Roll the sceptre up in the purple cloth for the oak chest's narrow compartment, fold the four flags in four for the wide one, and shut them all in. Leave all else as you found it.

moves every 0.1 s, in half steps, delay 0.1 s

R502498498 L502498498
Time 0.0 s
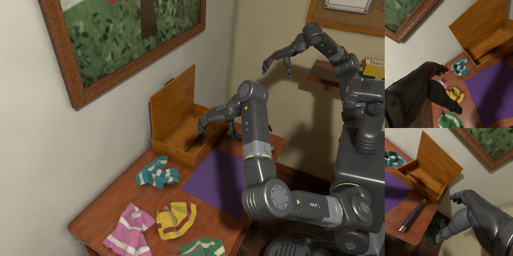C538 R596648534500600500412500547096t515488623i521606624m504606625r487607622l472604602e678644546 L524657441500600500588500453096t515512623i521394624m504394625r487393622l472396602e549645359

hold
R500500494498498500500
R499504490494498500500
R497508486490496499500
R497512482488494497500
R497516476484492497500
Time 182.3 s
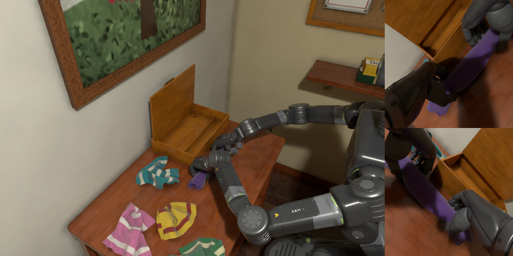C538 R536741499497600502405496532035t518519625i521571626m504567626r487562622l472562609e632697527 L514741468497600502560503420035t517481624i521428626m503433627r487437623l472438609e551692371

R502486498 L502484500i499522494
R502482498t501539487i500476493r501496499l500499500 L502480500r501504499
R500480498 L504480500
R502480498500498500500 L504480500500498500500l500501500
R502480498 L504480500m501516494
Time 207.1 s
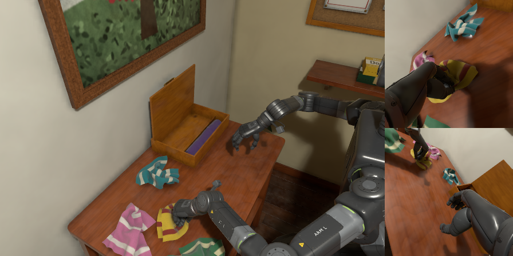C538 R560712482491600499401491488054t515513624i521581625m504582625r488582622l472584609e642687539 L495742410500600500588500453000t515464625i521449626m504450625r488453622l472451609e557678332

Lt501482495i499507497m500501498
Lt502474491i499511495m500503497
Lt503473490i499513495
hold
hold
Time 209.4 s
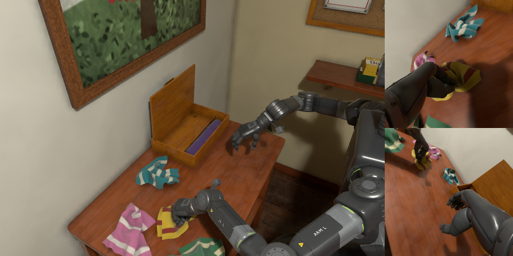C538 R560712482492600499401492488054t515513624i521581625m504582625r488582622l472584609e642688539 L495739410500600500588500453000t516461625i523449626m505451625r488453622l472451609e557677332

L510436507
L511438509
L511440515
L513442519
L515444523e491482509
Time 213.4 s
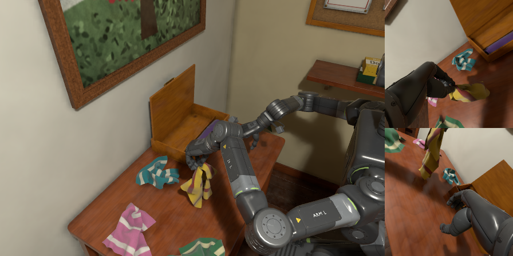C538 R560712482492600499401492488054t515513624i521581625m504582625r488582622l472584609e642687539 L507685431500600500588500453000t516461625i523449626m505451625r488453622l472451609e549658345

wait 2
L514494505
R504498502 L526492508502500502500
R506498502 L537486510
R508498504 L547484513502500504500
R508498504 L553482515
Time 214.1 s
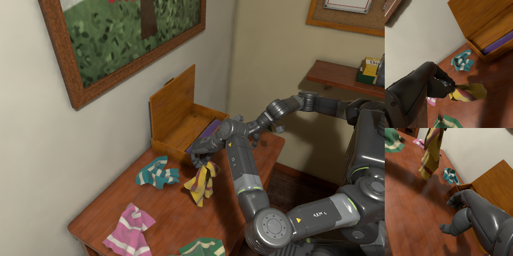C538 R560712482492600499401492488054t515513624i521581625m504582625r488582622l472584609e643687539 L513683432499600501588502453000t516461625i523449626m505451625r488453622l472451609e549658345

R508498504 L553482515502500502500
R506498504 L553482515502500502500
R506498504 L555486513502500504500
R508498504 L555490511
R508498502 L556494509500500502500
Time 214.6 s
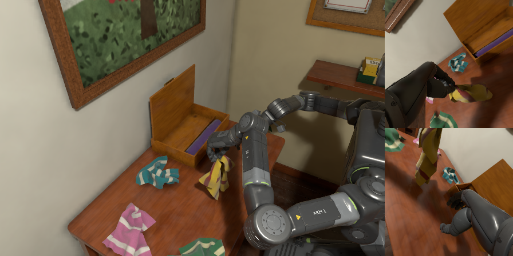C538 R562712483491600499401491488054t515513624i521581625m504582625r488582622l472584609e644687540 L526680436495600503588505453000t516461625i523449626m505451625r488453622l472451609e548656347

R508498504 L556500507502500502500e500488508
R506498504 L556504503e500490506
R506498504 L556506501502500502500
R508498502 L556510501
R508496502 L552514505
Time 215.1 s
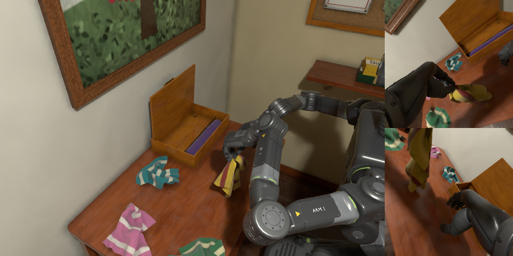C538 R563712485492600499401492488054t515513624i521581625m504582625r488582622l472584609e646687541 L541681438493600504588508453000t516461625i523449626m505451625r488453622l472451609e548655349

R506498502 L544524507500500500500
R506498504 L519536509
R506498504 L495542512
R506498504 L481546513498500498500
R506498502 L475544513
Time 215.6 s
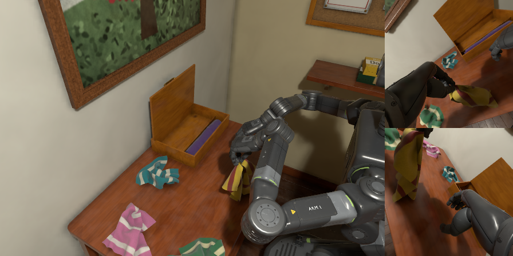C538 R564712486492600499401492488054t515513624i521581625m504582625r488582622l472584609e648687542 L546690440493600504588508453000t516461625i523449626m505451625r488453622l472451609e547658352

R508498502 L473540514498500498500
R508498502 L469538516
R508498504 L467536516
R506498504 L467536516500500498500
R506498502 L467534516e500512508
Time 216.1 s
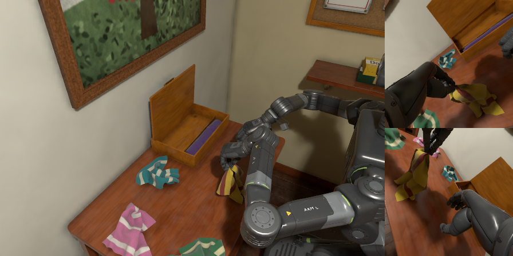C538 R566712487492600499401491488054t515513624i521581625m504582625r488582622l472584609e649687542 L537701444495600502588506453000t516461625i523449626m505451625r488453622l472451609e546664354

R506498502 L467534516e500510508
R508498504 L467534518500500500500
R508498504 L467534518
R508498502 L465536516
R506498502 L467536516500500498500
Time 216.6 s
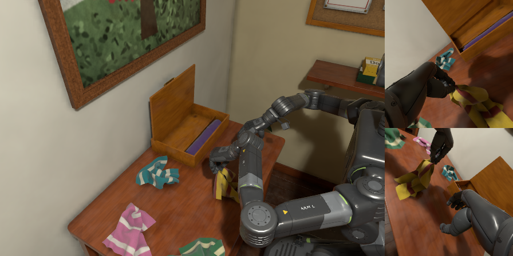C538 R567712488491600499401491488054t515513624i521581625m504582625r488582622l472584609e651687543 L528711449496600502588504453000t516461625i523449626m505451625r488453622l472451609e546668357

R506498502 L467534516
R506498504 L467534516500500500500
R508498504 L467534516500500500500
R508498504 L467536518
R506498502 L465534518500500500500
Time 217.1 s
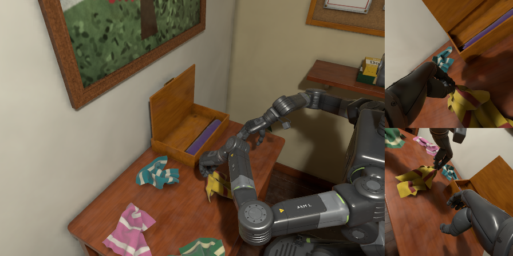C538 R568712489491600499401491488054t515513624i521581625m504582625r488582622l472584609e653687544 L519721454498600501588502453000t516461625i523449626m505451625r488453622l472451609e546673361

R506498502 L467534516498500500500
R506498502 L467536516e499508524
R508498502 L467536516500500498500
R508498502 L465532516
R506496502 L467532516
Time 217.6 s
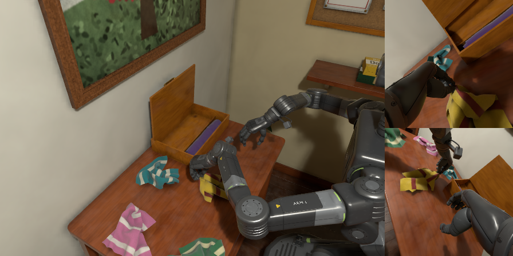C538 R570712490491600499401491488054t515513624i521581625m504582625r488582622l472584609e654687545 L509731458500600500588500453000t516461625i523449626m505451625r488453622l472451609e546676368

R504498502 L473526512
R504498502 L483520509500500500500
L492508504
hold
hold
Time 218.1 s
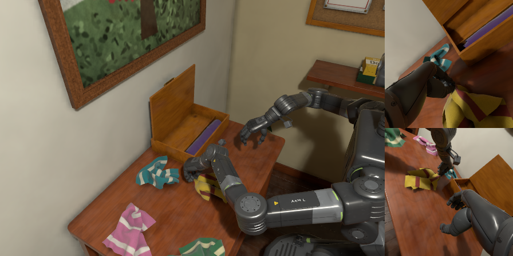C538 R570712491491600499401491488054t515513624i521581625m504582625r488582622l472584609e656686545 L504736461500600500588500453000t516461625i523449626m505451625r488453622l472451609e546679373

hold
L500498498
hold
R500498498
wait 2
R502498498
hold
L502498500t501478491i496512495m500503498r500498500l500498501
L502500500t500494496i498497500m499493500r499488501l498489501
L502502500t500512499i499484500m499485500r499479501l499479501
L500504498t500519500i500481500m499481501r499475501l500477500
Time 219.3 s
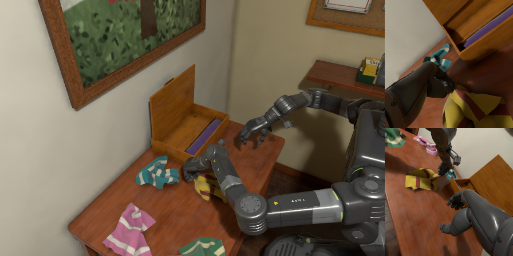C538 R570712490491600499401491488054t515513624i521581625m504582625r488582622l472584609e655687545 L504736461500600500588500453000t515460625i521447626m505449625r487450622l472449610e546680373

L500504498t500521501i500481499m500486500r501484499l502484499
L502504498t500512500i499490499m500489500
L502504500t500504500i500497499m500495500l501497499
L502504500
hold
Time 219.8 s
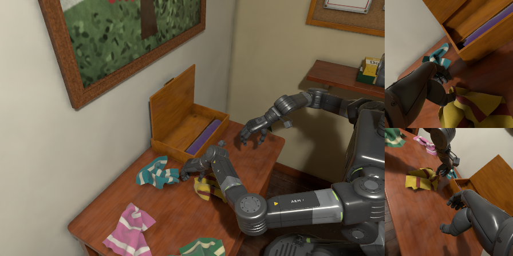C538 R570712490492600499401491488054t515513624i521581625m504582625r488582622l472584609e655687545 L504738461500600500588500453036t515479624i521427625m504428625r488427621l472426609e547680373

hold
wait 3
L500498496
hold
hold
hold
